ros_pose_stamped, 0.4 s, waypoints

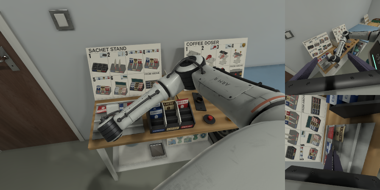R 544 -154 49, 68 -30 -67, -61 27 -75, 3. L 333 83 462, 34 -78 -53, -90 -43 7, 128. Base. Camera 139 -44 569, 60 -39 -70, -54 -84 0
right_pose: {position: {x: 0.5442, y: -0.1541, z: 0.0488}, orientation: {x: -0.498, y: 0.764, z: -0.344, w: 0.222}}
right_gripper: {position: 0.0033}
left_pose: {position: {x: 0.3326, y: 0.0825, z: 0.4625}, orientation: {x: 0.750, y: -0.451, z: 0.393, w: 0.281}}
left_gripper: {position: 0.1280}
base: {forward: 0.0000, left: 0.0000, turn_left: 0.000}

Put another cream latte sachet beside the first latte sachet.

right_pose: {position: {x: 0.5178, y: -0.1550, z: 0.0812}, orientation: {x: -0.445, y: 0.807, z: -0.309, w: 0.233}}
right_gripper: {position: 0.0063}
